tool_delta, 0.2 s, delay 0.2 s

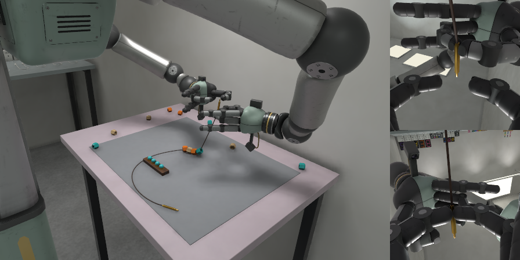R 72 314 789, -87 0 50, -50 -1 -87, 0, tips 0 -12 129, 23 84 143, 0 5 131, -23 88 141. L 73 278 798, 37 -12 -92, 93 0 38, 28, tips 0 24 129, 23 -101 131, 0 -21 130, -23 -101 131. Base. Camera 487, 1 43 90, 100 -2 0

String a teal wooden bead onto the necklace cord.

R499494516t500505497i500505497m500492496r500502499 L506502421500508495506t500502500i500499499m500497500r500498498 B500500500
